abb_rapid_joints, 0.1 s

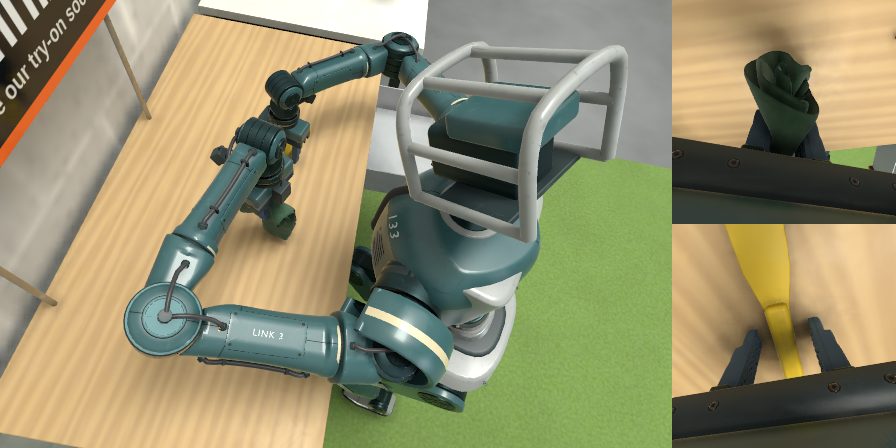R joints 83 38 -82 103 85 -94 151, 455 -144 165, 0 1 -100, -100 -4 0, 51. L joints 110 29 -92 113 109 -91 81, 363 66 275, -1 1 -100, -6 -100 -1, 21. Torso joints 254. Base. Camera 105 405 1002, 15 -46 -88, -88 -47 9
T_ROB_R: MoveAbsJ [82.9,38.2,-82.4,102.5,85.2,-93.9,151.3], vmax, fine, tool0;
T_ROB_R: g_MoveTo 50.9;
T_ROB_L: MoveAbsJ [109.8,28.8,-91.8,113.3,109.3,-90.8,80.9], vmax, fine, tool0;
T_ROB_L: g_MoveTo 20.6;
Set_torso [253.8];
Set_base [0.0,0.0,0.0];

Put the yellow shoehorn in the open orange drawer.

T_ROB_R: MoveAbsJ [82.6,38.4,-82.3,102.6,85.2,-93.5,151.1], vmax, fine, tool0;
T_ROB_R: g_MoveTo 13.8;
T_ROB_L: MoveAbsJ [109.8,28.8,-91.8,113.2,109.3,-90.8,81.1], vmax, fine, tool0;
T_ROB_L: g_MoveTo 10.9;
Set_base [-0.2,-0.1,0.0];
